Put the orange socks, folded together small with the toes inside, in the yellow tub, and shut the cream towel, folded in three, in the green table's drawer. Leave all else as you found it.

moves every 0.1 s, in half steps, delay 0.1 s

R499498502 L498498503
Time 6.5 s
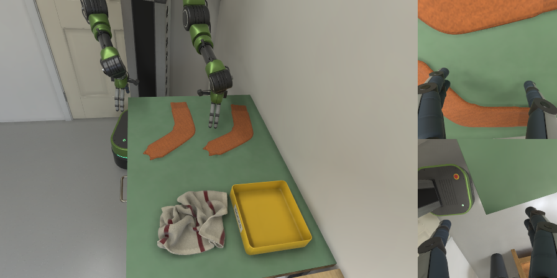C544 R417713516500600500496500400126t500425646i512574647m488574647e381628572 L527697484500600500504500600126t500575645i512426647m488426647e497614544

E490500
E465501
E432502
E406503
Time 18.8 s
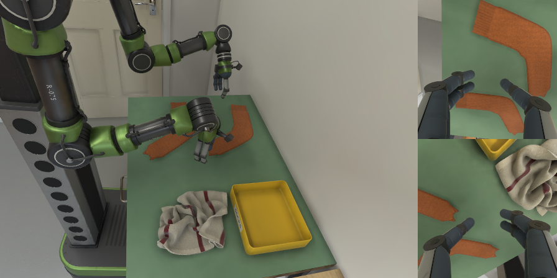C544 R518677406503600499459501409044t500469645i512530647m488530647e427638368 L535676501502600499531498405045t500531646i512470647m488470647e449635487

R537558618502508502500 L603556562502508500500
R530552597502506502500 L586552552502506500500
R523548577502506502500 L566548541502506500500
R518548555 L549548528
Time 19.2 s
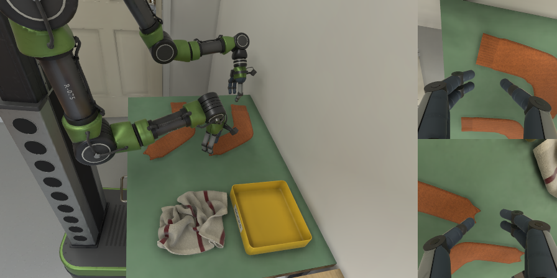C544 R524687426501600499455500411044t500469645i512530647m488530647e439637372 L553687512500600499526499404045t500531646i512470647m488470647e468627496

R512554541 L535552519
R507560526 L521558513
R503562514 L514560509500502500500
R502556506 L506554502
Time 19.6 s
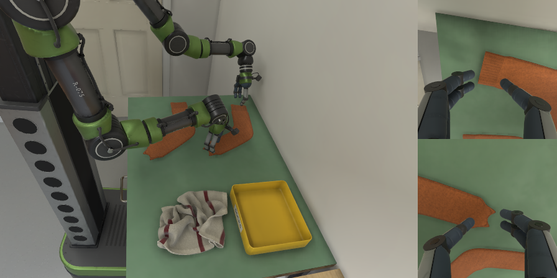C544 R527696434500600499454499411044t500469645i512530647m488530647e444637376 L560696516500600500525500403045t500531646i512470647m488470647e478620501

R500546502 L502544500
R498530500 L498528498
hold
hold
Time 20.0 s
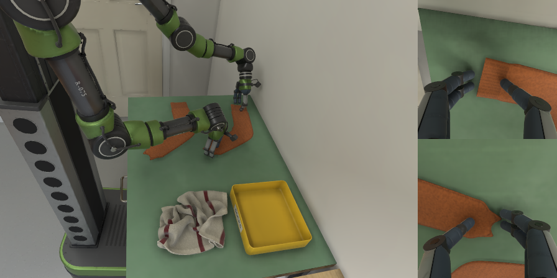C544 R528704435500600500454500411044t500469645i512530647m488530647e445636377 L561704517499600499524500403045t500531646i512470647m488470647e483616503

R498502498500502500500
R498502498
Lt500501500
hold
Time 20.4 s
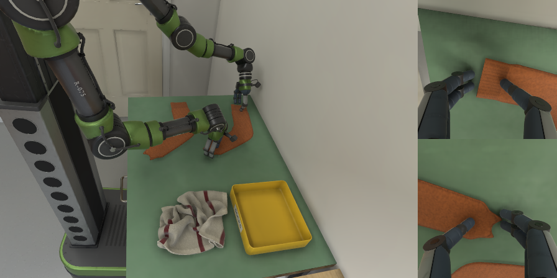C544 R528704436500600500453500412044t500469645i512530647m488530647e445636377 L561704517500600499524499403044t500531645i512470647m488470647e484615503

R498502498t500504501i500495500m500495500 L496502496t500495500i500505500m500505500
R500502500t500504500 L496502494t500496500
R502502502t500504500i500495500m500495500 L498502492t500496500i500505500m500505500
R502502504t500505500i500495500m500495500 L498502490502500500500t500496500i500505500m500505500
R502502504i500495500m500495500 L498502490t500496500i500505500m500505500
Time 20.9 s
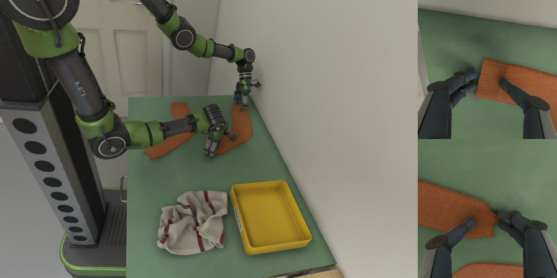C544 R528704436501600500453501412037t500472645i512526647m488526647e445636377 L562704516500600499524499403037t500528645i512474647m488474647e484616503

R502502506t500504500i500495500m500495500 L498502490t500496500i500505500m500505500
R502502504t500505500i500495500m500495500 L498502490t500496501i500505500m500505500
R502502506i500495500m500495500 L498502490i500505500m500505500
R502502504t500504500i500495500m500495500 L498502490t500497501i500505500m500505500
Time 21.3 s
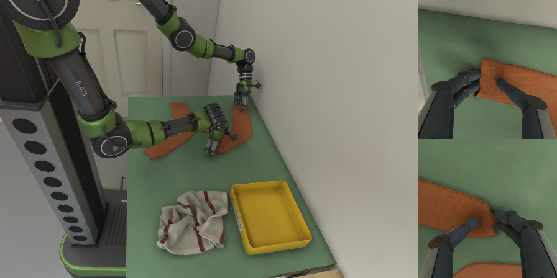C544 R529704437500600500453501412026t500477645i512520647m488521647e447636378 L562704515500600500524500403027t500524645i512480647m488480647e483616502

R502502506t500504500i500495500m500495500 L498502490t500496500i500505500m500505500
R502502504t500504501i500495500m500495500 L498502490t500496500i500505500m500505500
R502502506i500495500m500495500 L498502490t500496500i500505500m500505500
R502502504t500504501i500495500m500495500 L498502490t500496501i500505500m500505500
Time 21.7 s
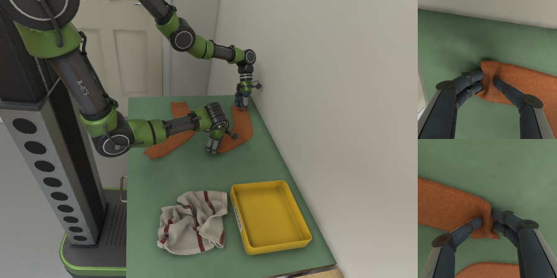C544 R529704438500600500453500412016t500482645i512515647m488515647e448636378 L562704514500600500524500403017t500518645i512485647m488485647e483616501

R502502504t500504500i500495500m500495500 L498502490t500497501i500505500m500505500
R502502504t500504500i500495500m500495500 L498502490t500496501i500505500m500505500
R502502506t500505500i500495500m500495500 L498502490t500496500i500505500m500505500
Ri500494500m500494500 L498502490t500496501i500506500m500506500
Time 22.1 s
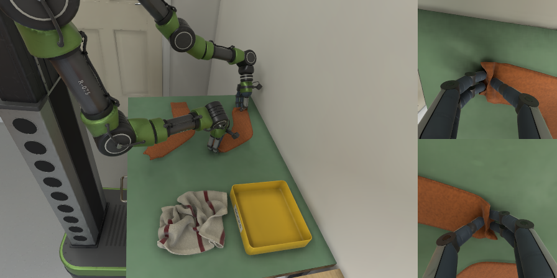C544 R530704440500600500453500412005t500487645i512509647m488510647e449636379 L562704512500600500524500403006t500513645i512490647m488490647e483617501

R500502502t500504501i500494500m500494500 Lt500496501i500506500m500506500
R498496500t500504500i500493499m500494499 L496496496t500496500i500506499m500506499
R498484498t500501500i500495499m500496499 L496484498t500495500i500507499m500506499
R498466498t500513494i500487494m500487494 L496466498t500488494i500512495m500511495
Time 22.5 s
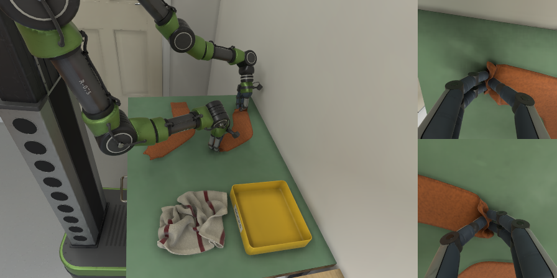C544 R530704440500600500453500412000t500490646i512507648m488506648e449635380 L563704512500600500524500403000t500510646i512494648m488494648e483617500

R498444498t500524486i500478488m500479489 L496444498t500476486i500520489m500520489
R494430496t500532479i500472483m500473484 L490430496t500467478i500528483m500527484
R486426493500498500500 L482424495500498500500t500468479
R476430489500496500500 L466430493500496500500i500527484
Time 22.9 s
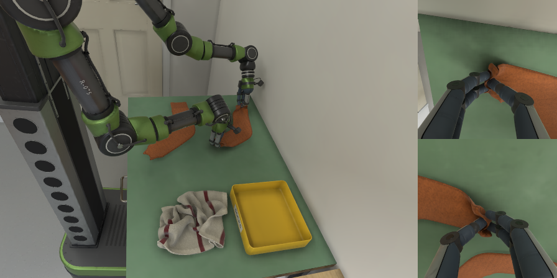C544 R530697440500600500453500412000t500491645i512505647m488504647e448636379 L562697512500600500524500403000t500508645i512496647m488497647e479620499

R465442484500494500500 L450440490500494500500
R449456476500492500500 L431454485500492500500
R433468469500490500500 L409468480500490500500
R419476465500490502500 L391476477500488500500
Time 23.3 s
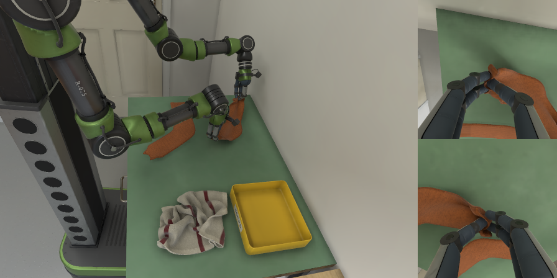C544 R526687438501600500456500410000t500492645i512505647m488503647e444637376 L556687510500600500527500404000t500508645i512496647m488497647e470626496

R414480462500488502500 L381480475500488502500
R410482460500488502500 L377482475500488502500
R412484460500488500500 L377482475500488502500
R412484460500488500500 L379484475500486502500
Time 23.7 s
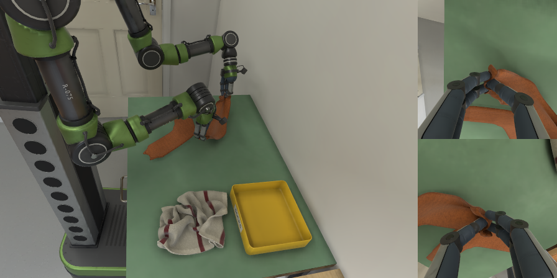C544 R512683433500600500461500408000t500492645i512505647m488503647e433638370 L537683507500600500533500406000t500507645i512496647m488498647e452634490

R414486462500488500500 L379486477500486500500
R415494468500488502500 L385494479500488500500
R419506475498490502500 L395506486500492500500
R425522485 L408522492500494502500
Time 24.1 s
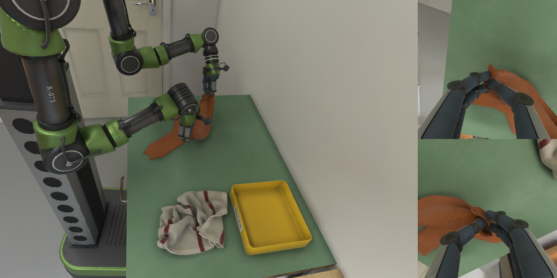C544 R498681427501600500468501405000t500492645i512504647m488503647e421637361 L517681503501600500541500409000t500507645i512496647m488498647e433638482

R430538493500496500500 L420538499500496502500t500470480
R434550501 L428550503
R436558505 L434558507
R440558507 L440556507
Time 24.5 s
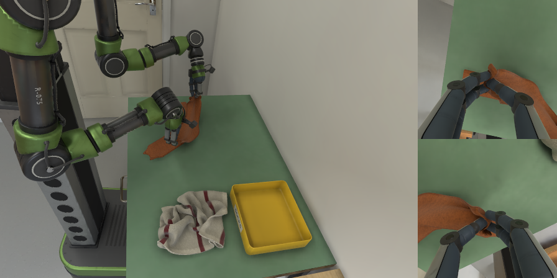C544 R486686425500600500471500404000t500492645i512504647m488503647e413635354 L503686503500600500543500410000t500507645i512497647m488498646e421637475

R446552508 L446552508
R452546506 L452546506
R456540506 L456540506
R458538506 L460538506
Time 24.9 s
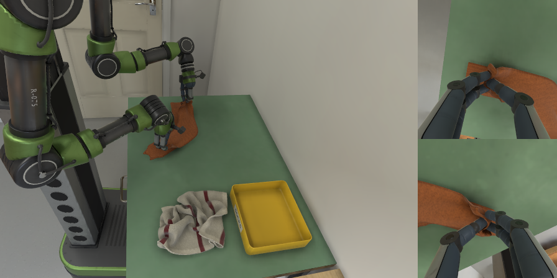C544 R477695426500600500471500404000t500492645i512504647m488503647e411633348 L494695504500600500543500410000t500507645i512497647m488498646e416637471

R462534506 L464534506
R470526505 L472526505
R482516501 L482514501
hold
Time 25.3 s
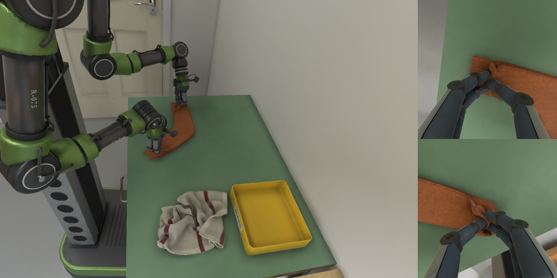C544 R470701427500600500471500404000t500492645i512504647m488503647e412632344 L488701505500600500543500410000t500507645i512497647m488498646e413636468

hold
L498500500
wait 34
R498498498t500525484i500478487m500479488 L498498504t500474484i500522487m500521488
R496498494t500506495i500498496m500499496 L496498506t500491493i500505494m500504495
